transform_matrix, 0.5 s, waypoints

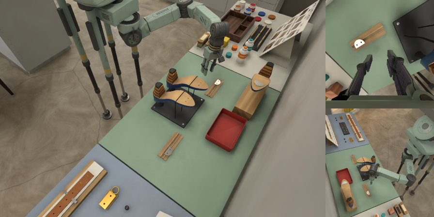R 705 90 934, -2 -5 -100, -51 -86 5, 39. Base. Camera 979 -734 1732, -33 47 -82, 82 58 0
matrix: 0.863 -0.505 -0.016 0.705 -0.506 -0.862 -0.047 0.090 0.010 0.048 -0.999 0.934; gripper: 0.039
base: 0.000 0.000 0.000

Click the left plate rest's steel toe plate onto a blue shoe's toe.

matrix: 0.169 -0.986 -0.005 0.756 -0.985 -0.169 -0.012 0.141 0.011 0.007 -1.000 0.877
